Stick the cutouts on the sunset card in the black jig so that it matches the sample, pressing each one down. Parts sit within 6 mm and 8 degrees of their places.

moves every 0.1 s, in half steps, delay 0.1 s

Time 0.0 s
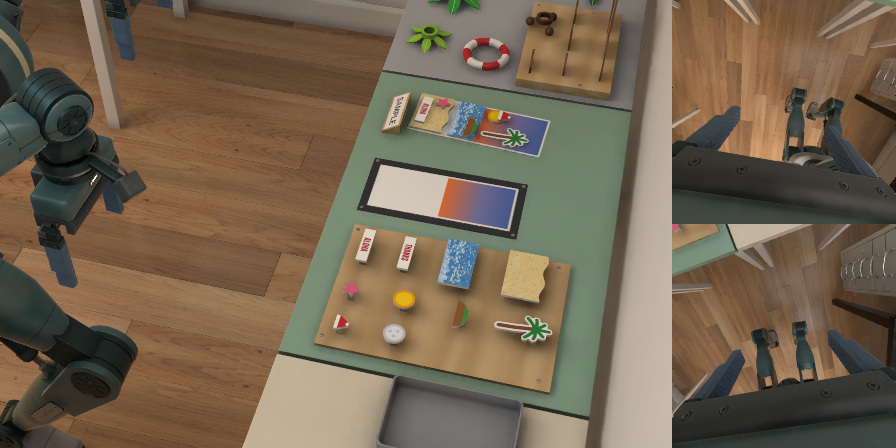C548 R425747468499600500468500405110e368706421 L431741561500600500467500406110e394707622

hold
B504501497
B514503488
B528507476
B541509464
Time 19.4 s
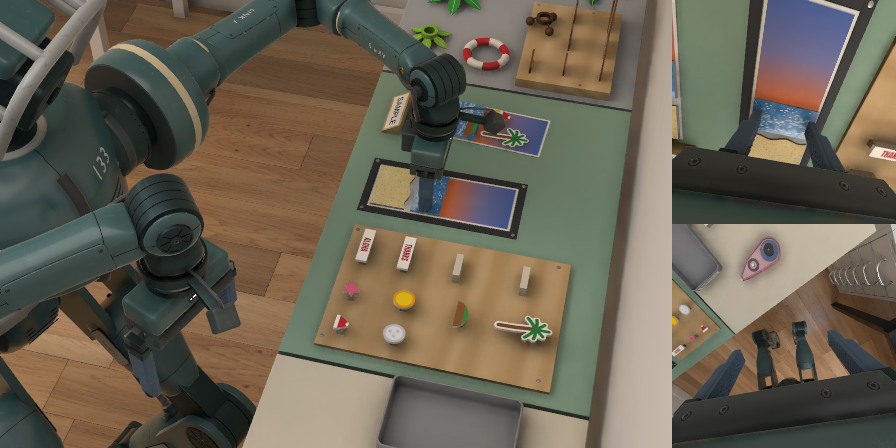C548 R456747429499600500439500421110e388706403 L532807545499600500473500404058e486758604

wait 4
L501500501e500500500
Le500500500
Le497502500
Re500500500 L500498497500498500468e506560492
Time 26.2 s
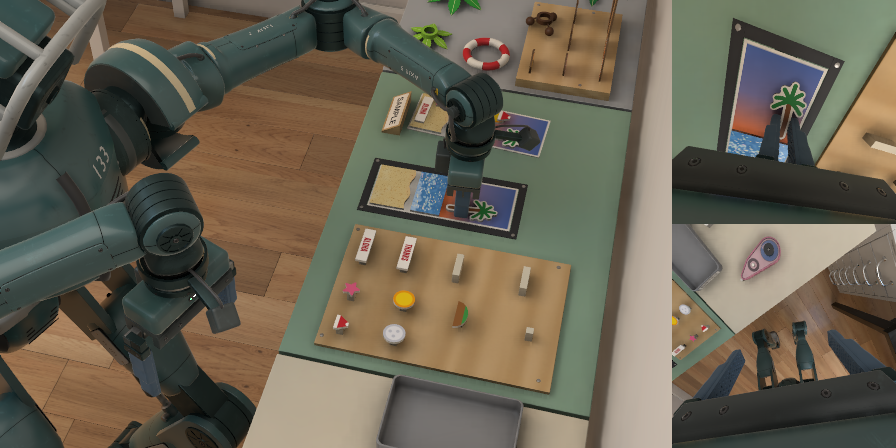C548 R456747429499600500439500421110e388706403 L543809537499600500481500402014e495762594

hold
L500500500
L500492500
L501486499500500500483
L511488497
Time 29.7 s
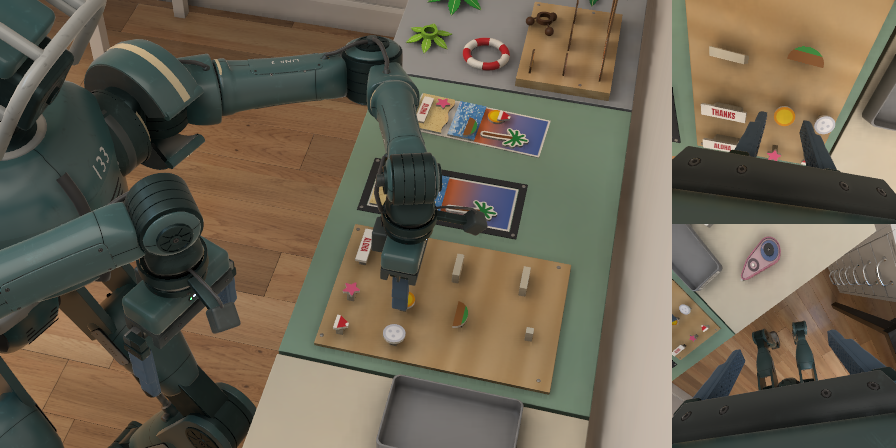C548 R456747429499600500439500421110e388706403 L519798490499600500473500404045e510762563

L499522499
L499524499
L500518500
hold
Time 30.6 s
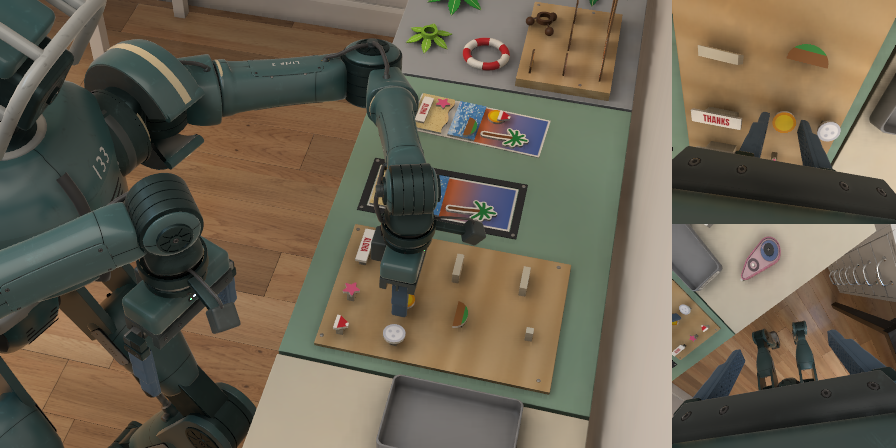C548 R456747429499600500439500421110e388706403 L519803490499600500472500404038e510764563

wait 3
L500498500
L500492500
L504486510
L511482526
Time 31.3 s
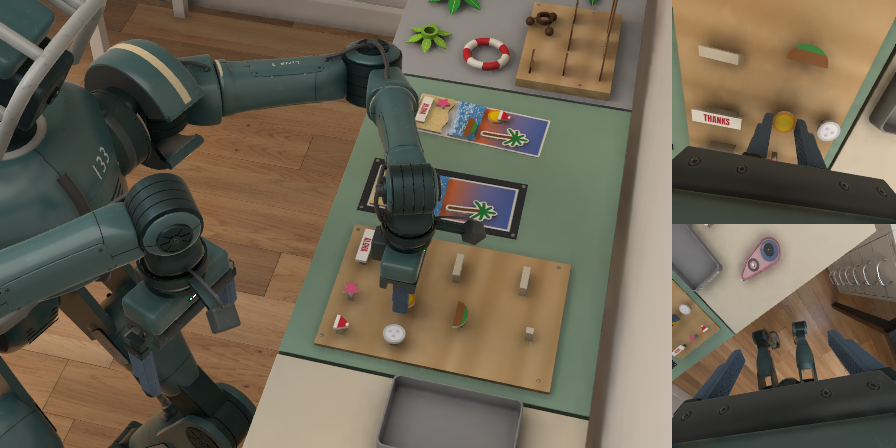C548 R456747429499600500439500421110e388706403 L519803490499600500472500404029e510764563

L521480547
L532480570
L537484584
L540488592
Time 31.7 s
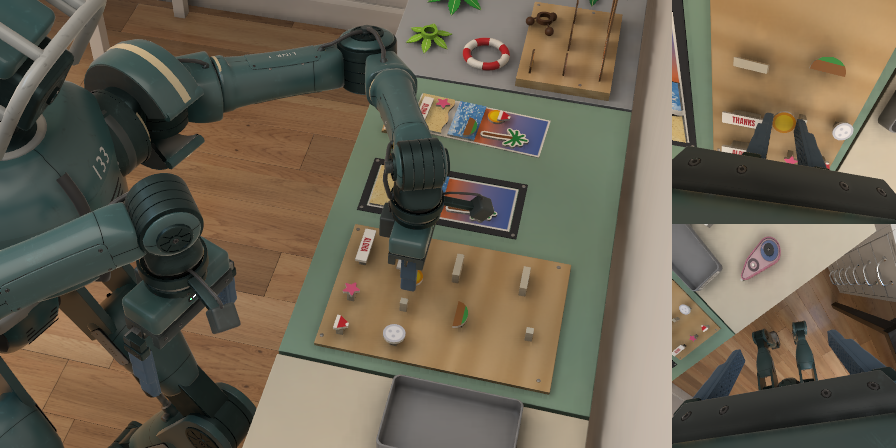C548 R456747429499600500439500421110e388706403 L523798499499600500472500404029e508762571

L540494595
L541502594
L540512592
L541522594
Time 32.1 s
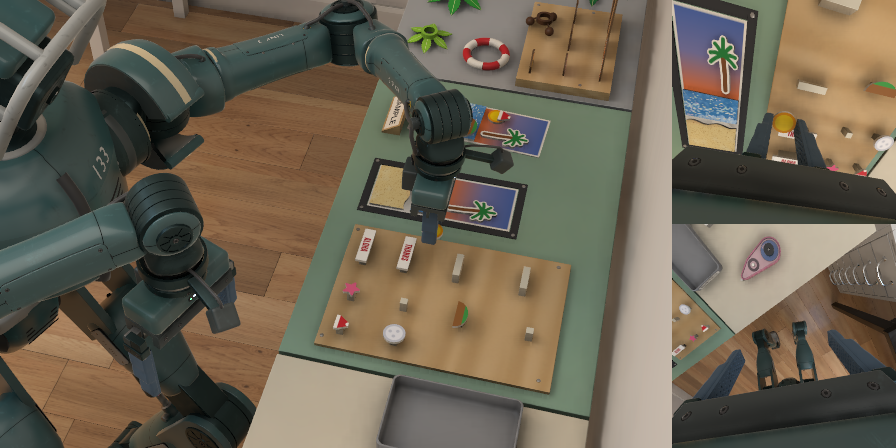C548 R456747429499600500439500421110e388706403 L530797516499600500472500404029e501761585

L540526595
L538528594
L536528582
L530528568
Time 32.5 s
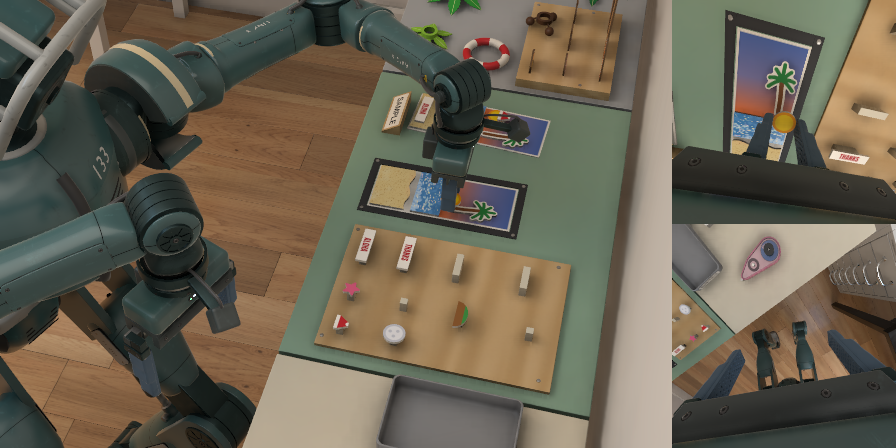C548 R456747429499600500439500421110e388706403 L539802538499600500472500404029e494760596

L519522545
L510516524
L503510509
hold
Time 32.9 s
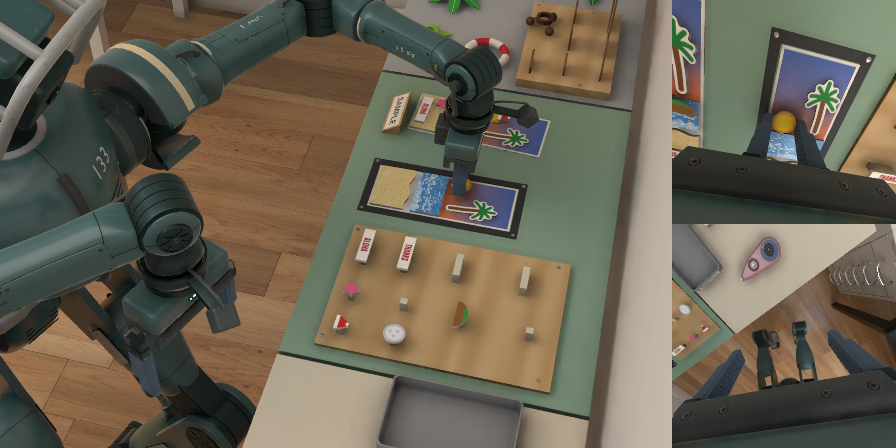C548 R456747429499600500439500421110e388706403 L544807548499600500472500404029e490760600

hold
hold
L500504497
L500508497
L499508499
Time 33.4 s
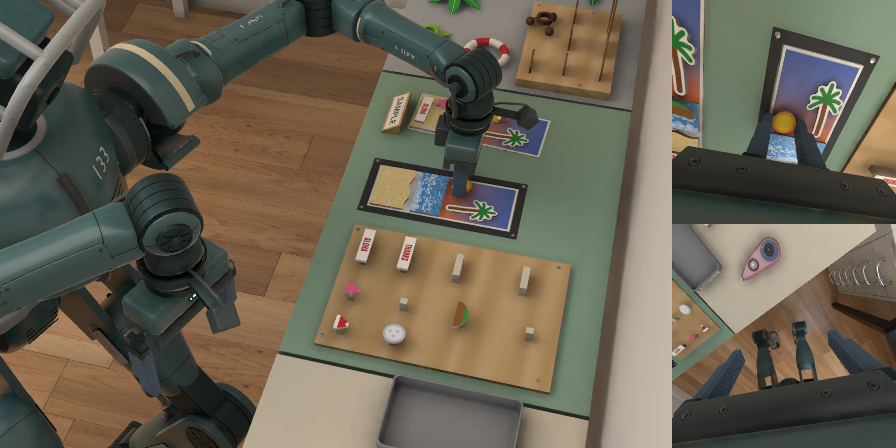C548 R456747429499600500439500421110e388706403 L544808548499600500472500404029e490760600

L500504500500500500510
L500502500500500500506
hold
hold
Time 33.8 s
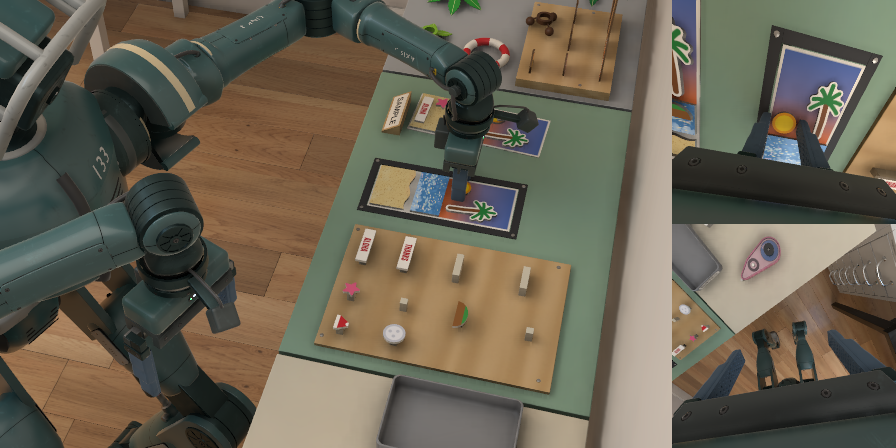C548 R456747429499600500439500421110e388706403 L544809548499600500472500404035e490760600

L500498500
L500492500
L501488499500500500472
L501490499
hold
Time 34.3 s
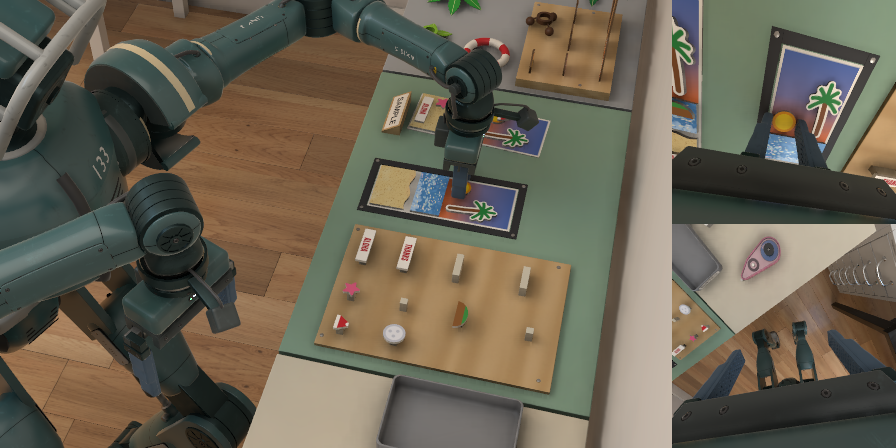C548 R456747429499600500439500421110e388706403 L544808548499600500472500404031e490760600

hold
hold
hold
hold
L500506500
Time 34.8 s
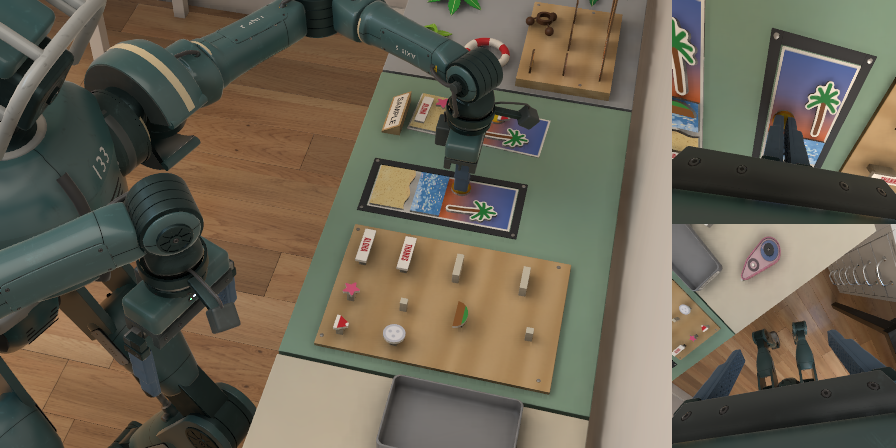C548 R456747429499600500439500421110e388706403 L544807548499600500472500404004e490760599

L500510500
L499514501
L499514501
hold
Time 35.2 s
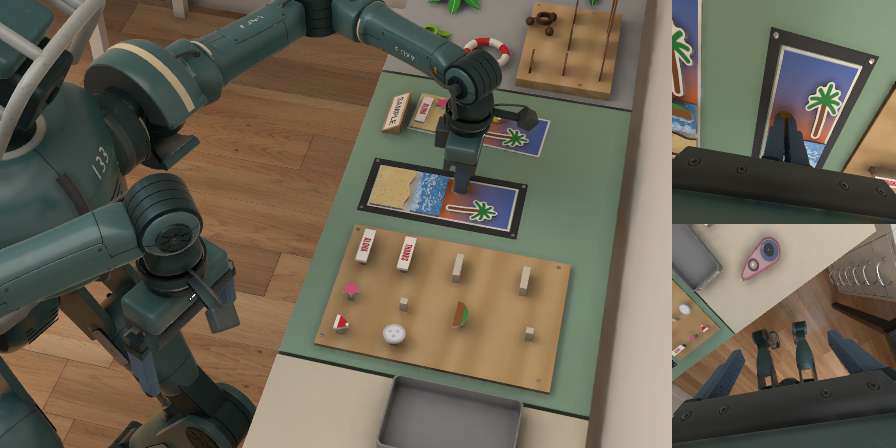C548 R456747429499600500439500421110e388706403 L544808548499600500472500404004e490760600

hold
L500504500
L500492497501500501540
L497476480500500500540
L495460458500500500540
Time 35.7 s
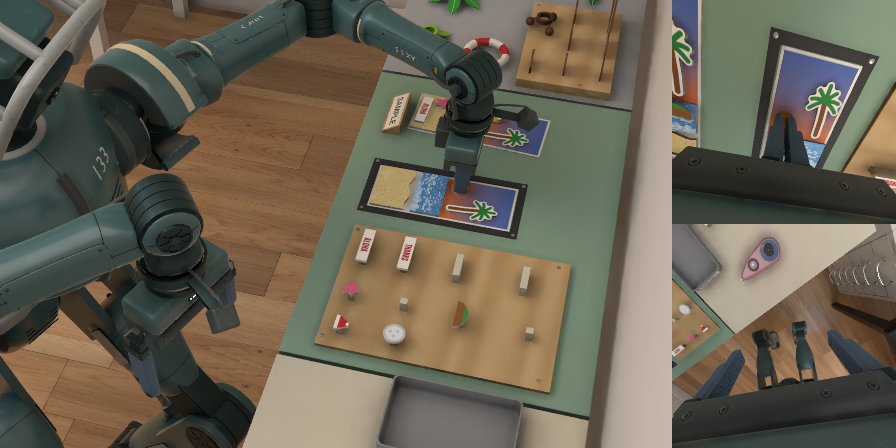C548 R456747429499600500439500421110e388706403 L544808548499600500472500404006e491760599

L491456428500500500540
L491460405500500500535e547500443
L489470391e547498434
L489480388
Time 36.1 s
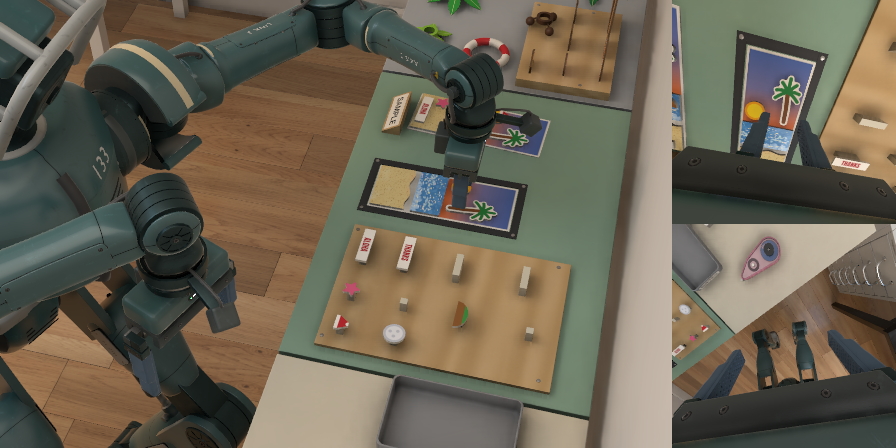C548 R456747429499600500439499421110e388706403 L542799534499600500472500404042e497761592

L489494388
L489502388
L487506390
L487506390
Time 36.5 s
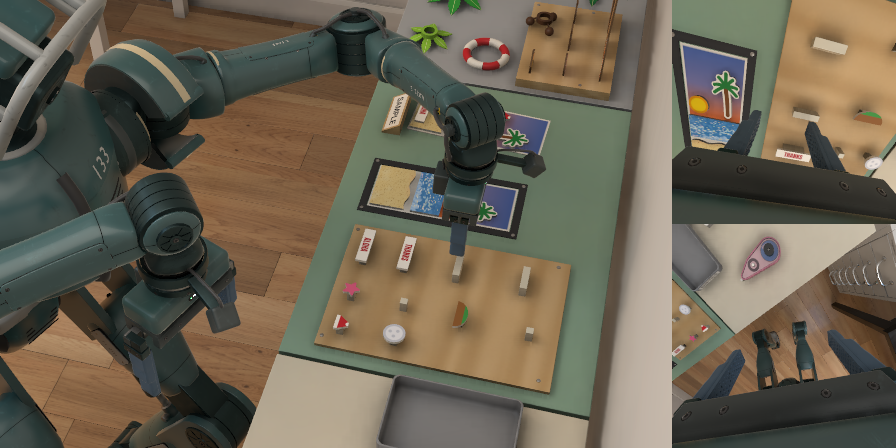C548 R456747429499600500439499421110e388706403 L540797514499600501472500404059e506761575

L489504394
L490504404
L492504426
L496504453
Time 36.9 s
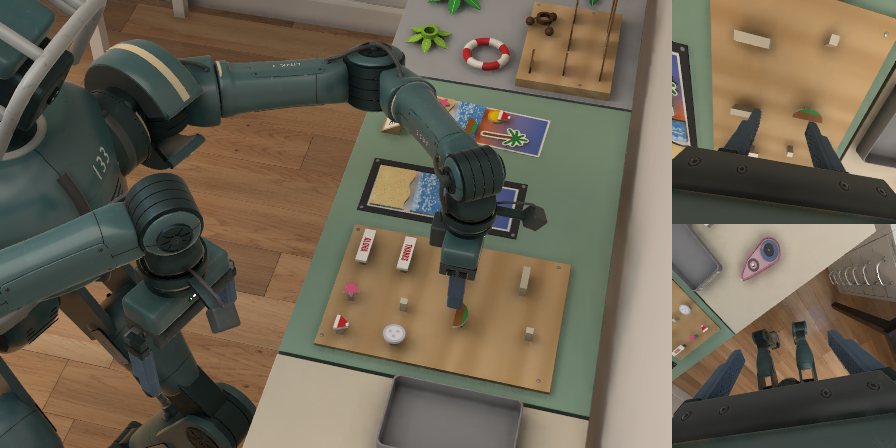C548 R456747429499600500439499421110e388706403 L538798489499600501472501404059e511762557

L499502479
hold
hold
hold
L497512500500500500494
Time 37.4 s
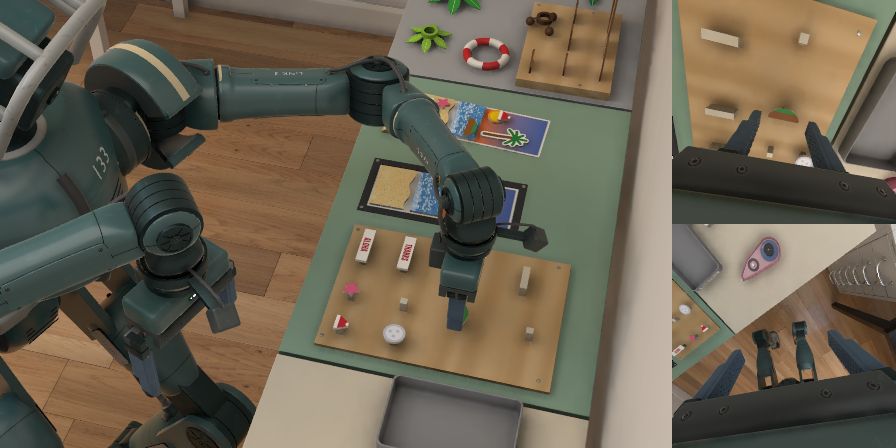C548 R456747429499600500439499421110e388706403 L537798483499600501472500404059e512762551

L497522500
L500524500
L501516501
L500508500
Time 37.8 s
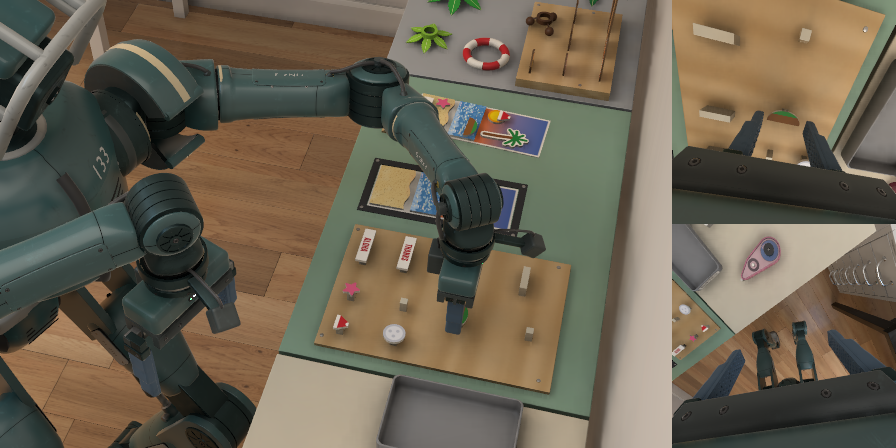C548 R456747429499600500439500421110e388706403 L537802483499600500472500404053e512764552

hold
hold
L500500500500500500486
hold
